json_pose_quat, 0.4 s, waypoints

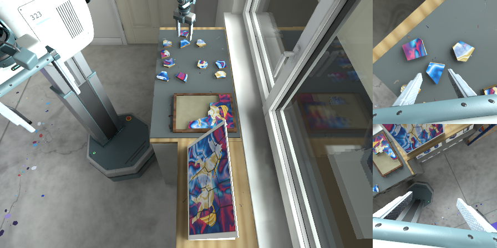R 458 -250 562, 0 0 -100, 0 -100 0, 128. L 197 667 67, 0 -1 -100, 99 11 0, 74. Base. Camera 905 -302 1004, -29 40 -87, 81 58 0
{"right": {"position": [0.458, -0.250, 0.562], "rotation": [0.000, 1.000, 0.000, -0.001], "gripper": 0.128}, "left": {"position": [0.197, 0.667, 0.067], "rotation": [0.003, 0.667, 0.745, -0.002], "gripper": 0.074}, "base": [0.000, 0.000, 0.000]}

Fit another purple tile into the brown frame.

{"right": {"position": [0.458, -0.250, 0.561]}, "left": {"position": [0.135, 0.737, 0.049], "rotation": [0.000, 0.610, 0.792, -0.001]}}
